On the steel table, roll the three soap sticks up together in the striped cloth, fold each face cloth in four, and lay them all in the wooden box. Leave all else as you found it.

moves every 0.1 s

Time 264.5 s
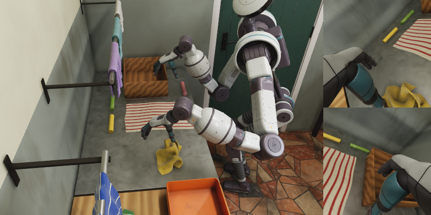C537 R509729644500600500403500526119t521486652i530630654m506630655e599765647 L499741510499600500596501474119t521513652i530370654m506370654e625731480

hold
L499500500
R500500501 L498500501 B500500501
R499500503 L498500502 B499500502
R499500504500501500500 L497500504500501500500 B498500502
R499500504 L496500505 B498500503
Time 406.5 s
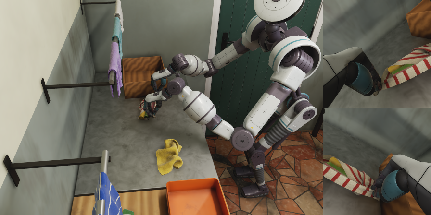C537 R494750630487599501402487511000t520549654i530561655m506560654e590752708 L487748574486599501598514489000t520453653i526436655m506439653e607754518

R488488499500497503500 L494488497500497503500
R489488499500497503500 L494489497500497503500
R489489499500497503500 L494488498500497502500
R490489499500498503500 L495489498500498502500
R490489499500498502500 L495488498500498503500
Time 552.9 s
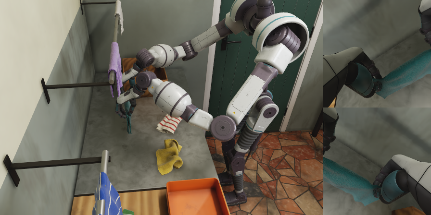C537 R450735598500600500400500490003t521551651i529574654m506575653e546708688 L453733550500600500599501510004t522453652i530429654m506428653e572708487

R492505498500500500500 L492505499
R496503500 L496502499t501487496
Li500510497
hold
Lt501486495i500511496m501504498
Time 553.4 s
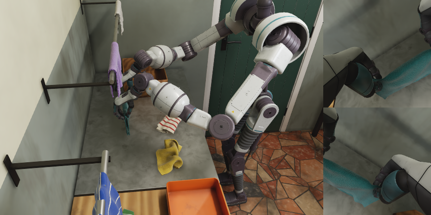C537 R447736597500600500400500490003t521551651i529574654m506575653e545708687 L451734550500600500599500510004t522453652i530430654m505429654e571708488

Lm501505498
hold
hold
hold
hold
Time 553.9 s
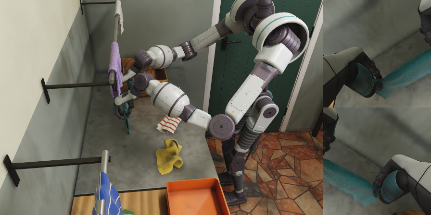C537 R447737597500600500400500490003t521551651i529574654m506575653e545708687 L451734550500600500599500510004t523453652i531430654m506429654e571708488

hold
hold
hold
hold
hold
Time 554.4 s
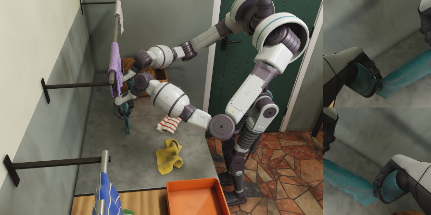C537 R447737597500600500400500490003t521551651i529574654m506575653e545708687 L451734550500600500599500510004t523453652i531430654m506429654e571708488

hold
hold
hold
hold
hold
hold
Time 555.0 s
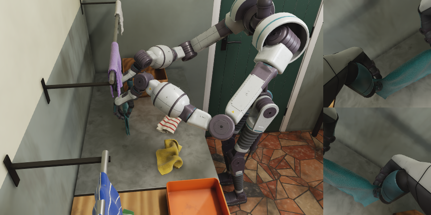C537 R447737597500600500400500490003t521551651i529574654m506575653e545708687 L451734550500600500599500510004t523453652i531430654m506429654e571708488

R496502499 L496502500
R492505499 L492505499500500501500
R489508499500500501500 L489507499
R489509499500500502500 L489509499500500502500
R492510499500500503500 L492510499500500503500
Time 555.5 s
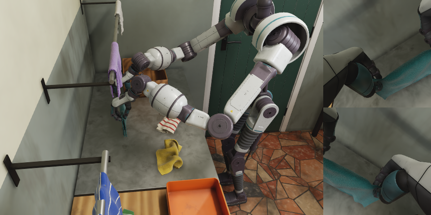C537 R443740597498600500401498490003t521551651i529574654m506575653e544708685 L447738549498600500599502510004t523453652i531430654m506429654e569708490

R497511499499500503500 L497511499500500503500
R505512500499500505500 L504512500499500505500
R510512501499500506500 L510513501499500506500
R514513502499500507500 L515514501499500506500
R515511502500500507500 L515511501499500507500i499511496
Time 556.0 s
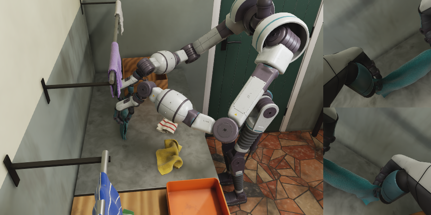C537 R446746597488599499401488490003t521551651i529574654m506575653e550713688 L450744549489599499599511510004t523453652i531430654m506429654e576712488

R516510502500500507500 L516510502499500507500
R517510501499500506500 L517510502499500507500
R518510501499500506500 L518509502499500507500
R518508502500500507500e517508512 L518509502499500506500e522508491
R517509502500500507500 L517510502499500506500
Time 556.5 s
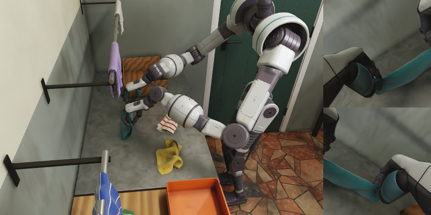C537 R455751598476597498403476490003t521551651i529574654m506575653e560718694 L459749551477597497597524510003t523453652i530429654m506429654e588718485

R516511502499500507500 L516511501499500507500
R516513501499500507500 L516513501499500507500
R515513502499500507500 L515513502499501507500
R515513501499500507500 L515513502499500508500
R514515502500500507500 L514514502499500508500
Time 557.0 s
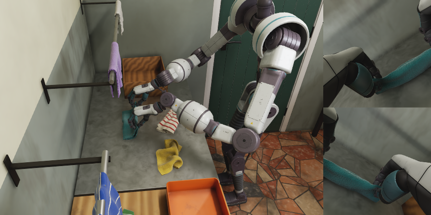C537 R462757599464593496407464491003t521552651i529574654m506575653e571724699 L466755551464593496593537510003t523453652i530429655m506429654e600723483

R513514501500500507500 L513514501499500507500
R512512501499500507500 L512513501500500506500
R512512501499500506500 L512513501500500505500
R511513501500500505500 L511513501499500505500
R509512501500500505500e513505503 L510512501499500505500
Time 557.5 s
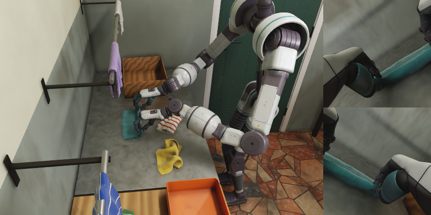C537 R468763599454589496412454491003t521552651i529574654m506575653e581729700 L472761552454589495588546509003t523452652i530429655m506429654e611728484

R509512501500500504500 L509512501499500504500
R507509501500500503500 L507509501500500504500e511503501
R505506500499500503500 L505506501500500503500e508502500
R502503500 L503503500
R501502501500500500500
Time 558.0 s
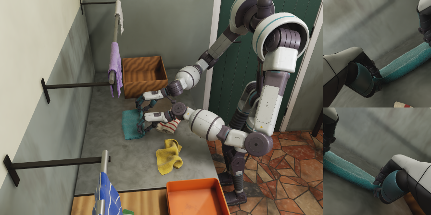C537 R471767600450586495414450492003t521552651i529574654m506575653e586731701 L475765552450587495586550509003t523452652i530429655m506429654e617730485

hold
R500500500
hold
Rt502504498i500495498m500502500 Lt500494498i499505498m500499500
R501499500t501486502i501509501m500513502 Lt499514502i500486501m499484502
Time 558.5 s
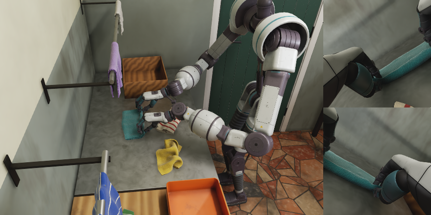C537 R471767600450587495414450491005t521551651i529575654m506577653e585731701 L475765552450587495586550509005t522453652i530428655m506427654e617730485

R502499500t501469503i501522501m500517502 L502499500t499533502i500472501m500473501
R502499501t500466502i500523501m500517501 L503499500t499536501i500468500m500470500
R503499501t500478501i500516500m500513500 L503498500t499526500i500479499
R504500501t500486500 L504501500t500521499
R504501500t500488500 L504503500t500518499
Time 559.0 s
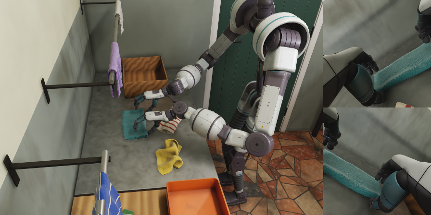C537 R472766600450587495414450491057t522522653i530600655m506599655e586731702 L476763552450586495586550509068t521482653i530394655m506394655e617730484

R503500500t499488500 L504502500t500518499
R503499501t499488500 L503501500500500499500t500518500
R503498501500500499500t499489500 L504499500t500518500
R503496500500500498500t500490500 L504497501500500498500
R503494500501500497500 L503496500500500498500t500514499
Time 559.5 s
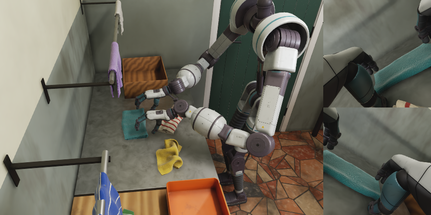C537 R475764600452588495413452491069t521510653i530600655m506600655e586730702 L478761553452588495587548509082t522497653i530394655m506394655e618729483

R502490500501500497500 L501492500500500497500t500509499
R501485500500500496500t500504500 L501487500500500496500t500503499
R501482500500500495500t500507500e488492504 L501482501500500495500t500493501
R501481500501500494500e486491503 L501481500501500495500t500489501
R501483500501500495500t500504500e487493501 L500482500501500495500
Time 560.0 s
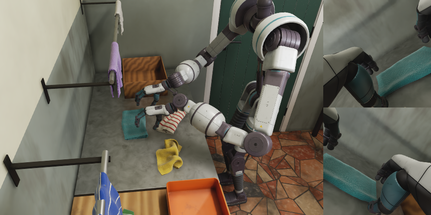C537 R475756600460591496409459491065t521514653i530600655m506600655e582728704 L479754553459591496591541509080t522494653i530394655m506394655e614726481

R500486500500500496500 L500485500500500495500t500494500
R500492500500500497500 L500491500500500497500
hold
hold
hold
hold
